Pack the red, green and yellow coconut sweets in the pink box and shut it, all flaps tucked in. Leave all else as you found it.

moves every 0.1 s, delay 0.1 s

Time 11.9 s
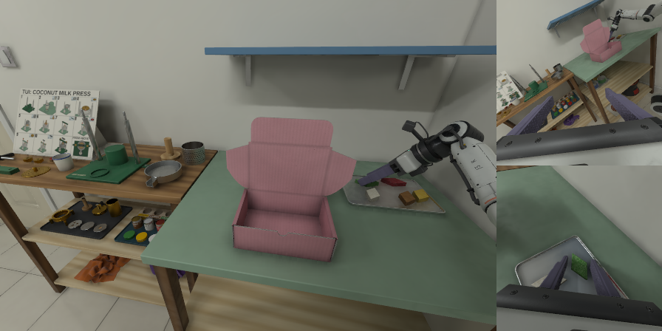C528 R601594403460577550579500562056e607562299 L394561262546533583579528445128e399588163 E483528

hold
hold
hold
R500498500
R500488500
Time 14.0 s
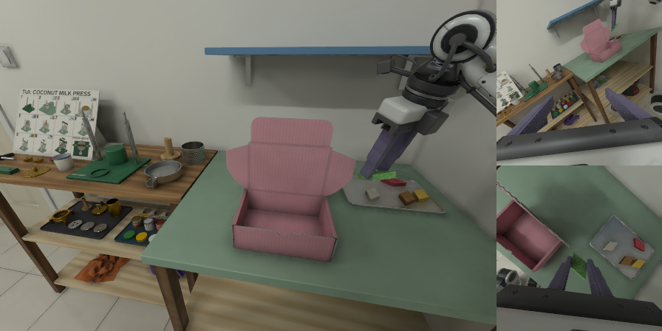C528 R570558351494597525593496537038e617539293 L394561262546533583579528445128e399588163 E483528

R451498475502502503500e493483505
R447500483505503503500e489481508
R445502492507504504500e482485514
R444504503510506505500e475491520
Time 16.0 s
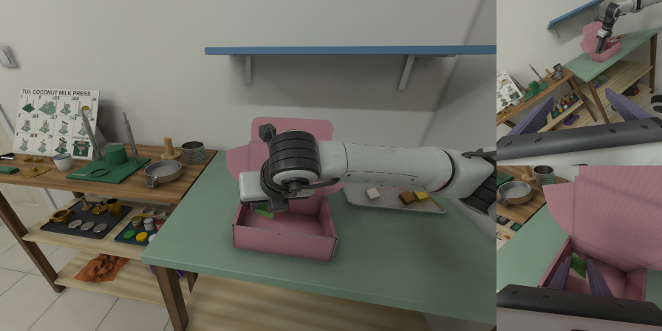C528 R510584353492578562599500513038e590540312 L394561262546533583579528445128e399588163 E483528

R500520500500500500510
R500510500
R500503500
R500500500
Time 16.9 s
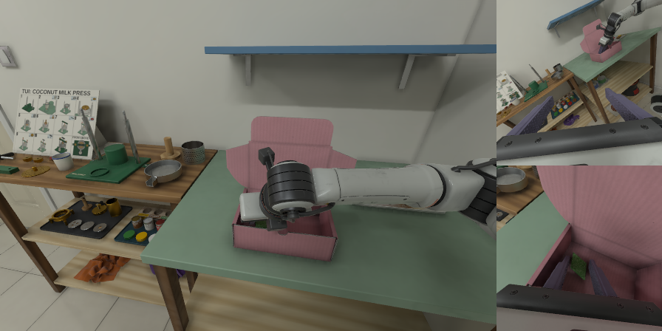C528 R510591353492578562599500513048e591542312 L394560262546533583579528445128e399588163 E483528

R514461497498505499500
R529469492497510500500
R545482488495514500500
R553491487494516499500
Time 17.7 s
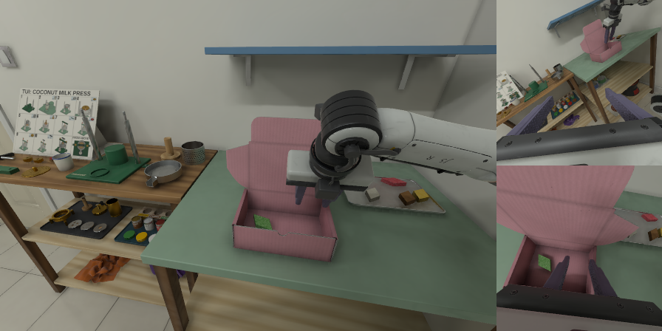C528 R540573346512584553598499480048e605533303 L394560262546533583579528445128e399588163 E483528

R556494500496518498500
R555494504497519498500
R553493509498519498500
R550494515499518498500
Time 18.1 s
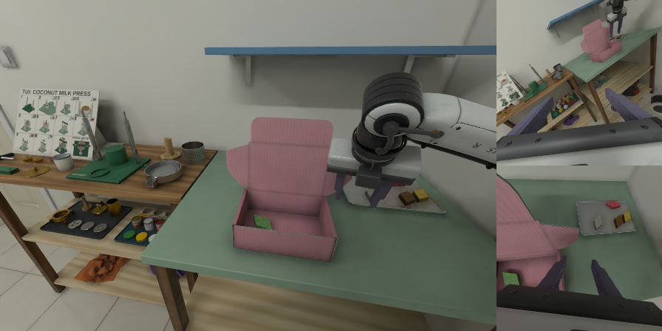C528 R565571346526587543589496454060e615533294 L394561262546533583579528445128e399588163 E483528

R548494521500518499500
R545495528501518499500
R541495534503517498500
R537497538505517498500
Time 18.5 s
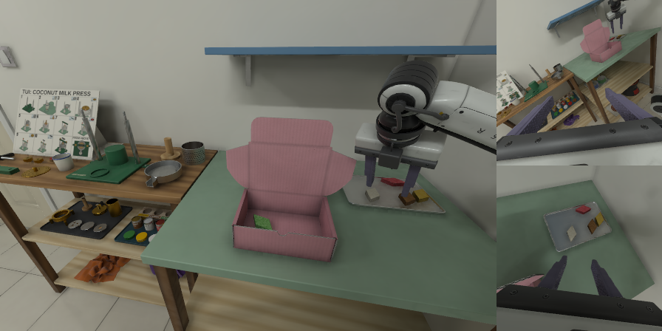C528 R586568355538587532572494431060e618534292 L394561262546533583579528445128e399588163 E483528

R535498540506516498500e490496510
R537501538507516496500e488496512
R538504534507516494500e489499510
R539511524507515492500
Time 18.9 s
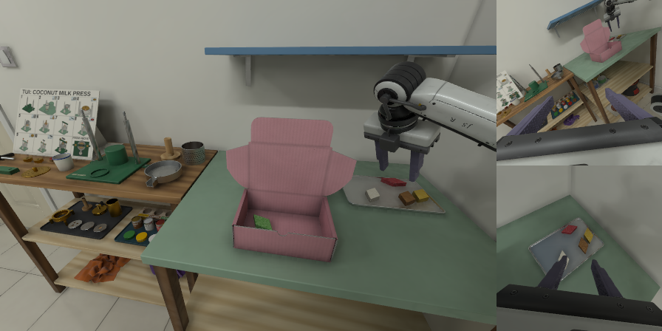C528 R603568371548583527552497415060e614533296 L394561262546533583579528445128e399588163 E483528

R540517515506514491500
R539525508505512491500
R535530505504509491500
R526527503503505494500
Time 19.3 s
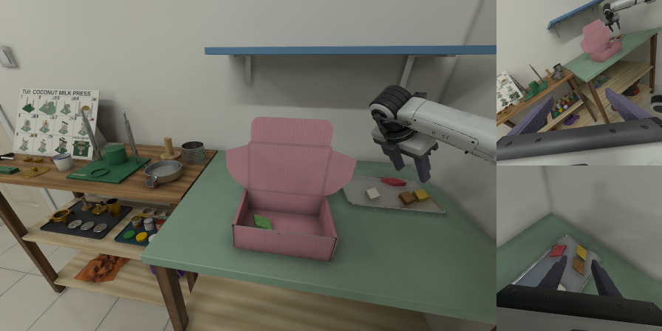C528 R620575379563575521532499405060e612536298 L394561262546533583579528445128e399588163 E483528

R515520503
R506511502
R501504501500500500500
hold
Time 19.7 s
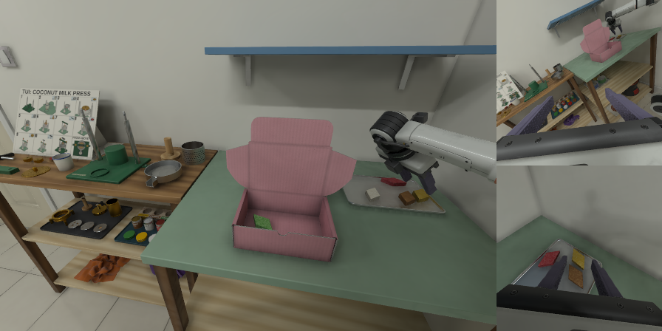C528 R628584380568571519527500404060e613539298 L394561262546533583579528445128e399588163 E483528

hold
hold
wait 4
R506506502500500500494
R512512504
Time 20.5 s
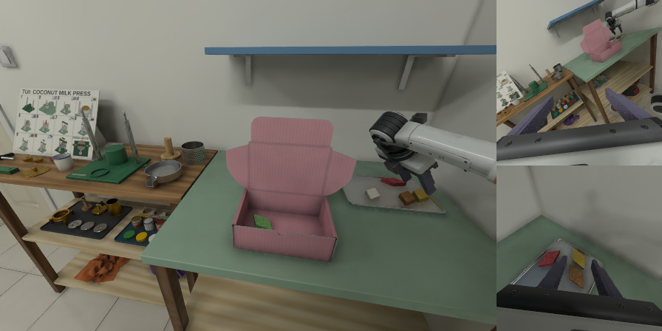C528 R628584380568571519527500404060e613539298 L394561262546533583579528445128e399588163 E483528

R516515504
R515515505
R514514504
R511512503
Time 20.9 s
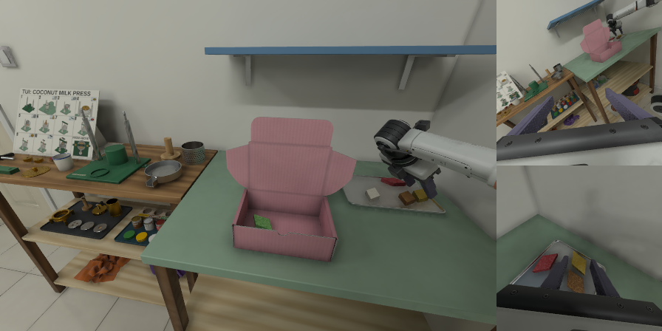C528 R634590382568571519527500404054e613541298 L394561262546533583579528445128e399588163 E483528

R507508502
hold
hold
R499499500500499500481
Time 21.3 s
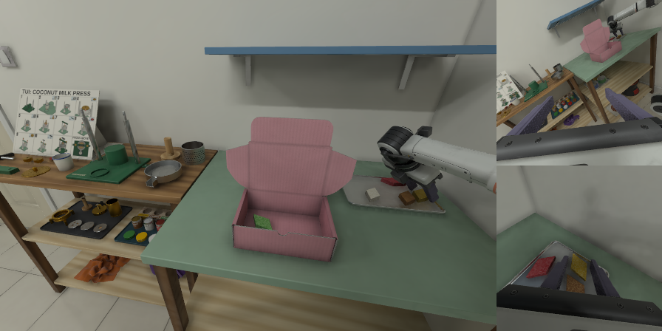C528 R637594383568571519527500404054e613542298 L394561262546533583579528445128e399588163 E483528

hold
hold
hold
hold
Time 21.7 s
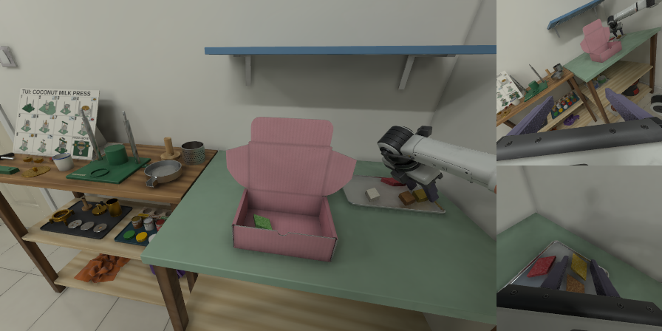C528 R637593383568571520528500404052e613542297 L394561262546533583579528445128e399588163 E483528

hold
R500499500
R500489500
R499477499
R494465499500500502500
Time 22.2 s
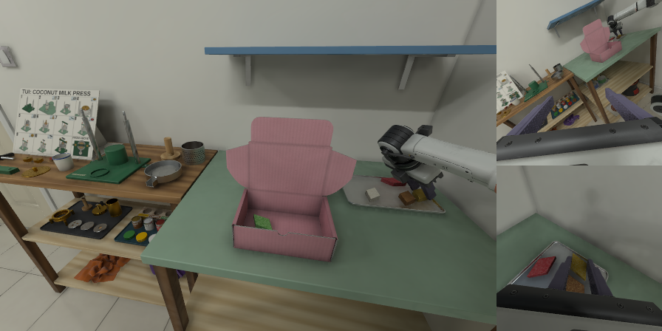C528 R637592383568571520528500404038e613542297 L394561262546533583579528445128e399588162 E483528

R487460498499499504500
R470469494498497509500
R455482489497495513500
R450489483496493513500e503490496
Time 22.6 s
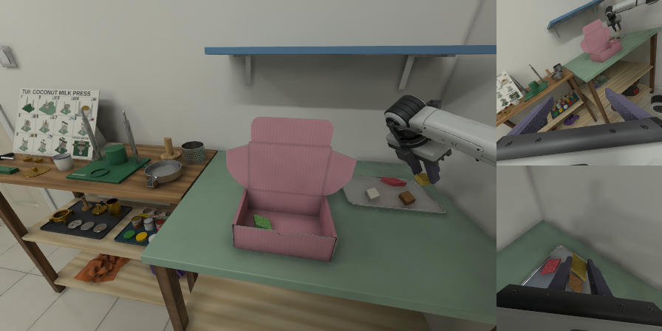C528 R630577381562576520530501405038e613537297 L394561262546533583579528445128e399588163 E483528

R450491478495491511500
R452492473495489509500
R454493471495489507500
R456494469495490506500
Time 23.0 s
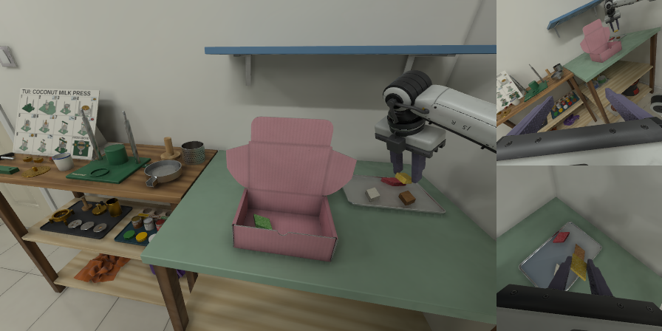C528 R609572372545586523543501410038e615534295 L394560262546533583579528445128e399588163 E483528

R455494469496490505500
R455495469497491504500e499493500
R455495470497493503500e497487501
R455496470497495502500e493480503
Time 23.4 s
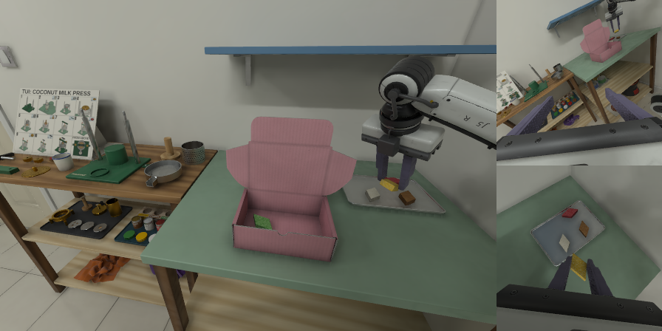C528 R589569359536590524556500417038e616533293 L394560262546533583579528445128e399588163 E483528

R454496471498495501500e490476504
R453496472499496501500e486473505
R453496473499497501500e481470507
R451496478500497500500e475466508
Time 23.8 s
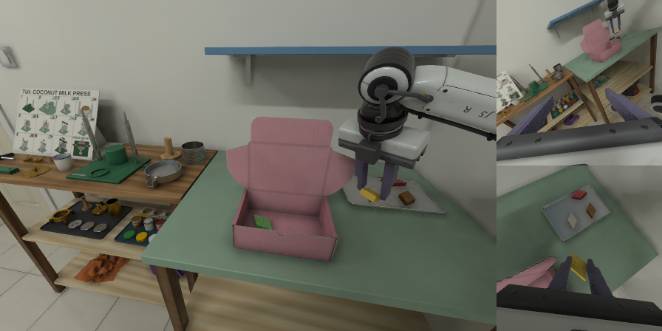C528 R569567346532591525562500422038e612523295 L394561262546533583579528445128e399588163 E483528

R450496485501496498500e465461509
R449496496502496496500e455457508
R450495508504497495500e448464510
R454496520506497494500e446478513
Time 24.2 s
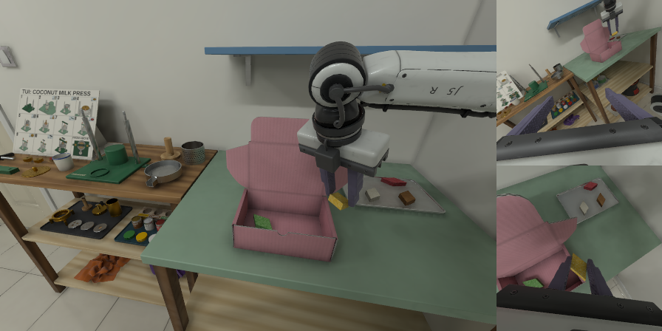C528 R548565340534589529567499426038e597506299 L394561262546533583579528445128e399588163 E483528

R457500528507497494500e447491514
R462510530508498494500e450500514
R468519527507498495500
R480523518505498497500
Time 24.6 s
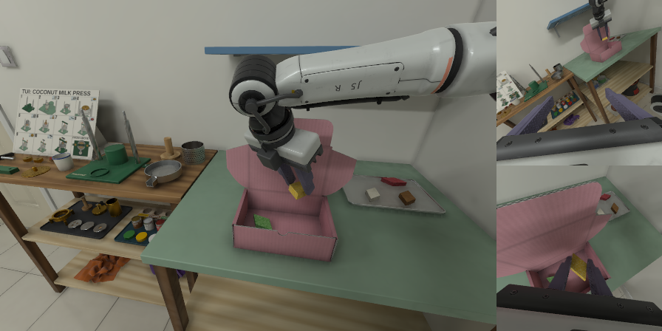C528 R529565350542582539569499428038e572500305 L394560262546533583579528445128e399588163 E483528

R492522508
R498513503501499500500
hold
hold
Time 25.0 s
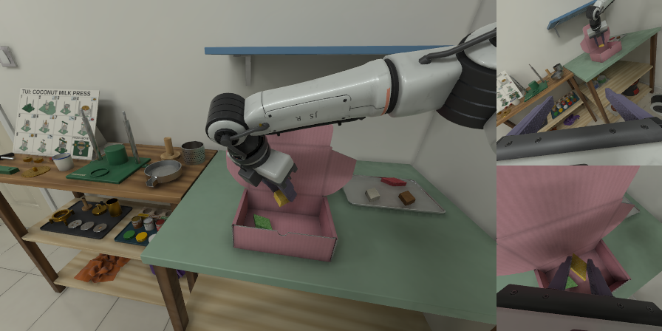C528 R523574355544579543570500429038e565504308 L394560262546533583579528445128e399588163 E483528

hold
hold
hold
R500513500
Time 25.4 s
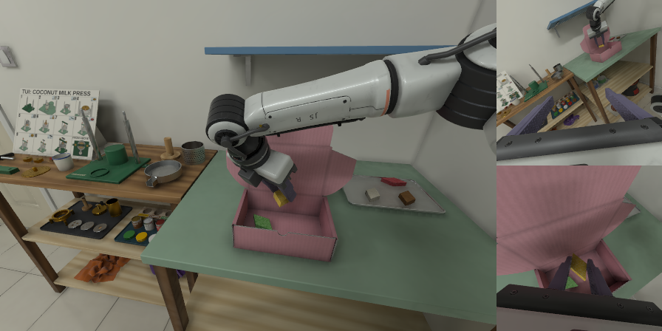C528 R523574355544579543570500429038e565504308 L394560262546533583579528445128e399588163 E483528

R500527500
R500536500
R500537499
R500530500
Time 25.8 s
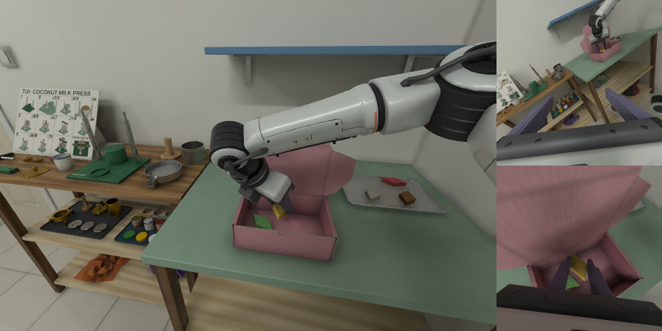C528 R523586355544579543570500429038e564508310 L394560262546533583579528445128e399588163 E483528

R500520500500500500510
R500510500
hold
hold
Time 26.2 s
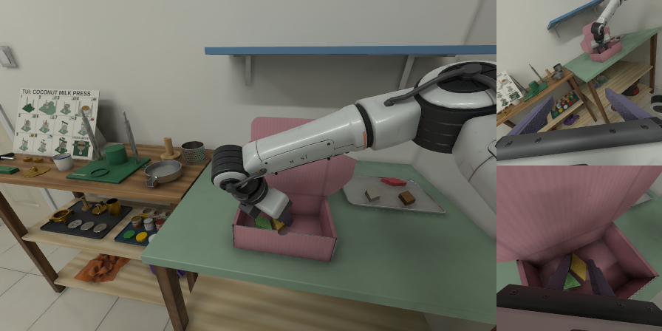C528 R523593355544579543570500429048e562513313 L394560262546533583579528445128e399588163 E483528

hold
hold
R500489500
R500476499
R499464496499500501500
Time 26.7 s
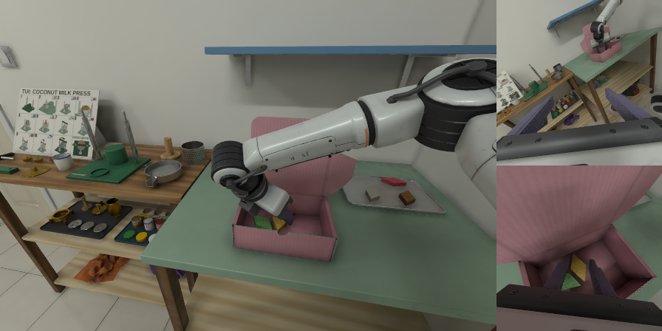C528 R523590355544579543570500429048e563512312 L394560262546533583579528445128e399588163 E483528

R498458490497500503500e509478489
R494460477494501507500
R491467464491502511505
R493473458489501512500
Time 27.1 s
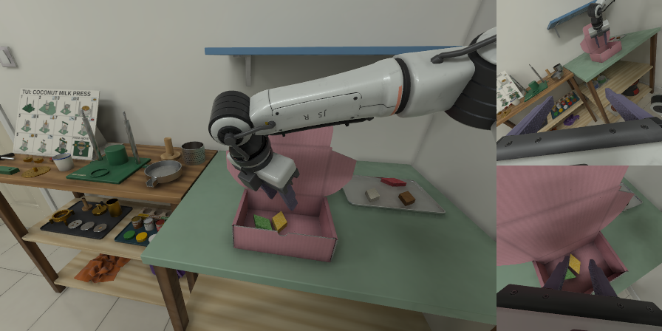C528 R521573348537585538570501428048e567504308 L394561262546533583579528445128e399588163 E483528

R497476457488500512500
R509477463487496511500
R523478471488491509512
R536481481490488507500
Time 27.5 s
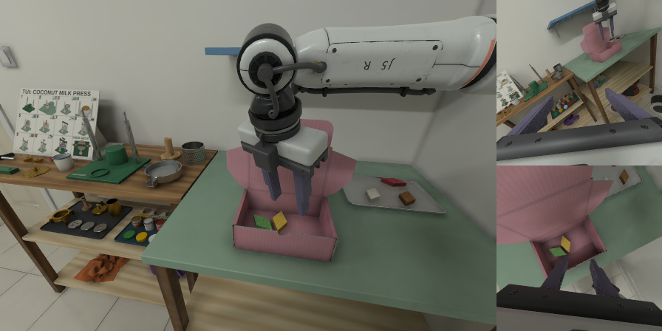C528 R523562331521595523573501431060e580501303 L394561262546533583579528445128e399588163 E483528

R543484491492486504504
R548488501495487501500
R549490509497489500500
R549494516500493498500e530514482
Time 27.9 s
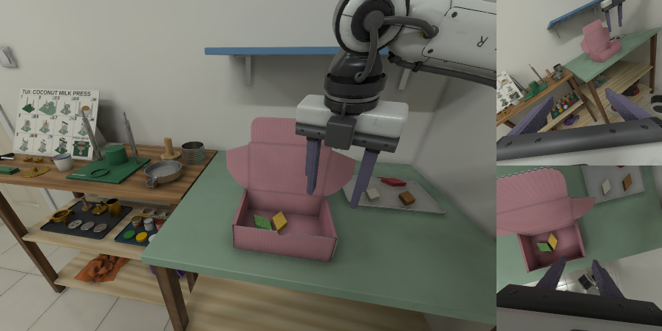C528 R542556328511598517585500447064e602507296 L394561262546533583579528445128e399588163 E483528

R548496522502497497500e523506481
R547498528504501495500e518506485
R546501531506503494500e514509490
R544504534507505494500
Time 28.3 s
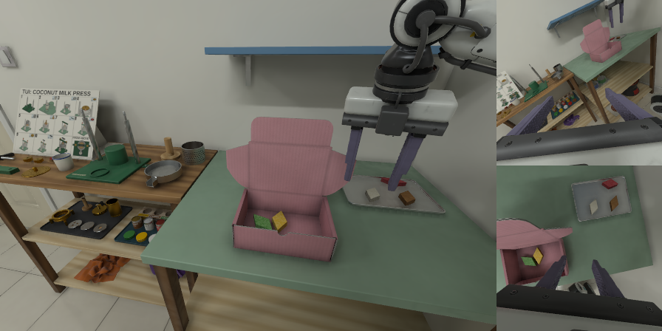C528 R563554339515597521587498450064e613512288 L394560262546533583579528445128e399588163 E483528

R542504536508507494500
R540506538508508493500
R539509538508510493500
R537512539508511493500
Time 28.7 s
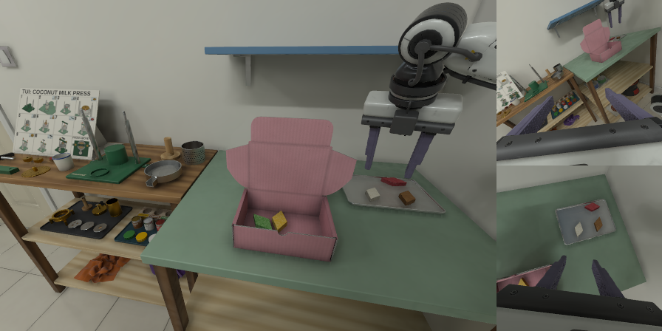C528 R581556354525592528581496441064e617517287 L394560262546533583579528445128e399588163 E483528

R536514540508512492500e494501508
R533515541508514492500e490498511
R531516541509515492500e486501516
R529519541509515492500e483506520
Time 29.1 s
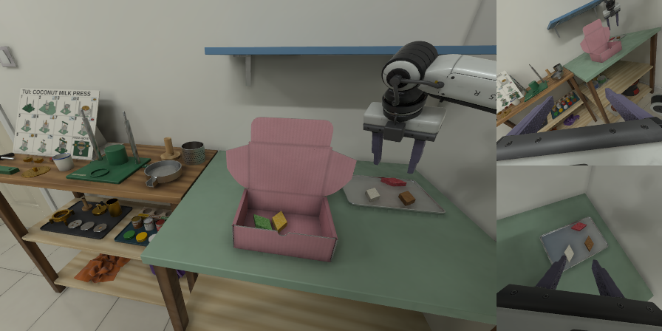C528 R597563371541586531567495426064e615518290 L394561262546533583579528445128e399588163 E483528

R527521540508515493500e479506522
R526522539508515493500
R526523538507515492500
R525526535506513493500
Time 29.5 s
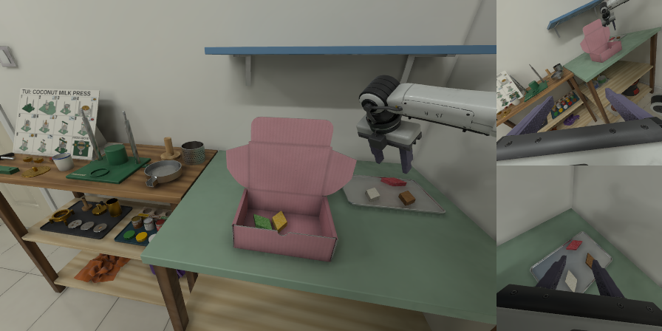C528 R610572388557578528548497412064e606520300 L394560262546533583579528445128e399588163 E483528

R523528531506510494500
R518525522505507496500
R511519513503503497500
R504510506
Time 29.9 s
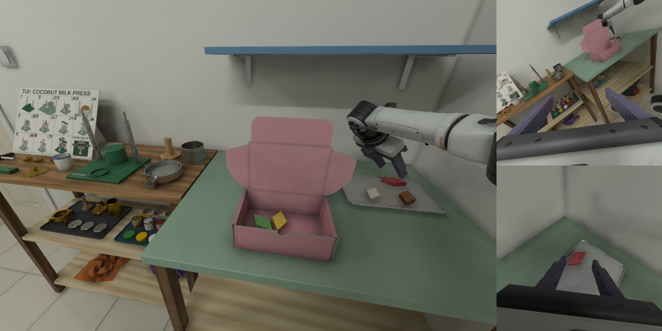C528 R619583398566572523534499406064e593527309 L394560262546533583579528445128e399588162 E483528

R500504503
R499501501
hold
R501501500500500500495
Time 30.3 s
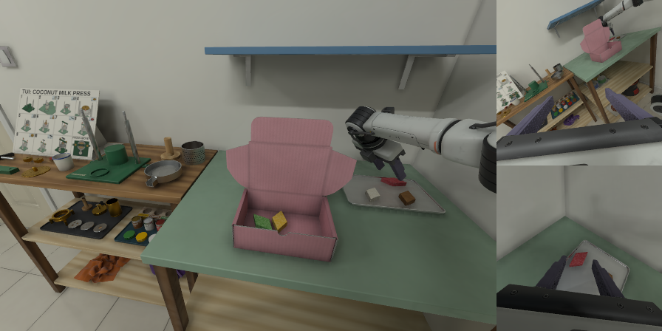C528 R620584399567571524535500406064e592529310 L394560262546533583579528445128e399588163 E483528

R506506502
R511512504
R513515505
R513515505
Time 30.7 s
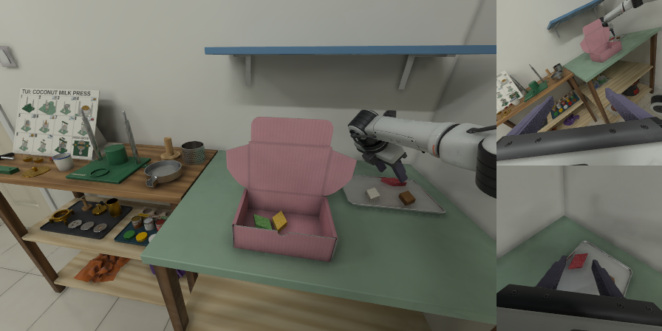C528 R623588400567571524535499406059e592531311 L394560262546533583579528445128e399588163 E483528

R512513505
R511512504
R506507503
hold
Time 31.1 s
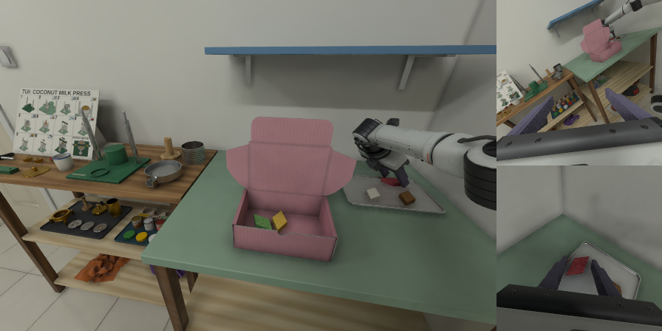C528 R628593402567571524534499406059e591535312 L394560262546533583579528445128e399588163 E483528

hold
R500500500500500500495
hold
hold
R500500500500500500495
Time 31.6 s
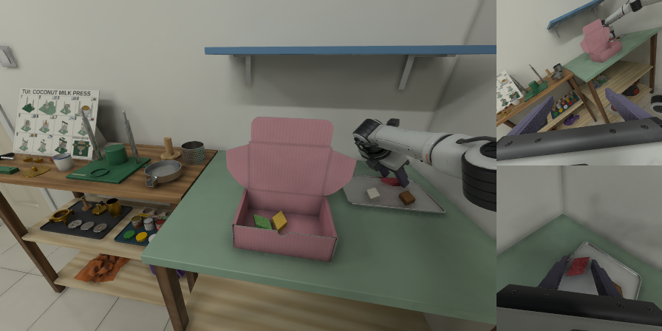C528 R628593403566571524535500406055e590536312 L394560262546533583579528445128e399588163 E483528

hold
R500500500500500500495
hold
R500500500500500500495
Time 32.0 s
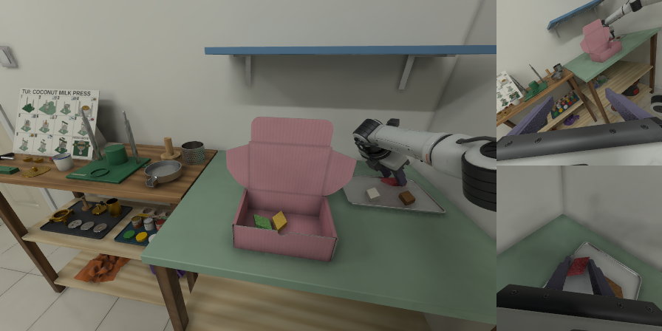C528 R628593403566571524535500406045e590536312 L394560262546533583579528445128e399588163 E483528

hold
R500500500500500500495
hold
R500500500500500500496
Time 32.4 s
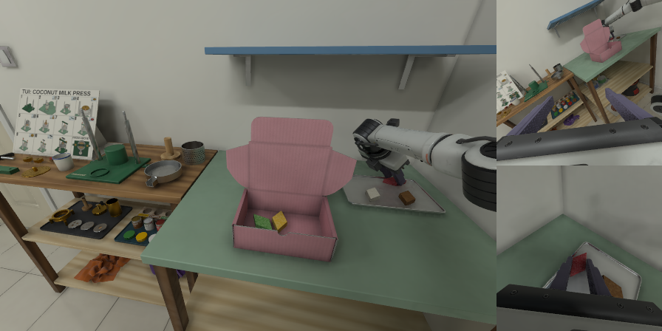C528 R628593403566571524535500406035e590536312 L394560262546533583579528445128e399588163 E483528

hold
hold
R500498500
R500489500
